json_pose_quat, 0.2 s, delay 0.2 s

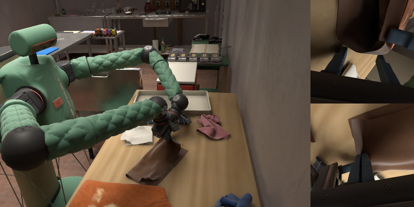R 741 -211 79, 19 32 -93, -48 -80 -38, 2. L 705 -168 44, -42 -71 -57, -29 -49 82, 60. Base. Camera 799 -1165 746, -10 88 -46, 99 9 -4
{"right": {"position": [0.741, -0.211, 0.079], "rotation": [0.184, -0.946, 0.261, -0.050], "gripper": 0.002}, "left": {"position": [0.705, -0.168, 0.044], "rotation": [0.447, 0.855, -0.232, -0.124], "gripper": 0.060}, "base": [0.000, 0.000, 0.000]}

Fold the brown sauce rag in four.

{"right": {"position": [0.742, -0.209, 0.070], "rotation": [0.206, -0.943, 0.256, -0.055], "gripper": 0.000}, "left": {"position": [0.705, -0.168, 0.043]}}
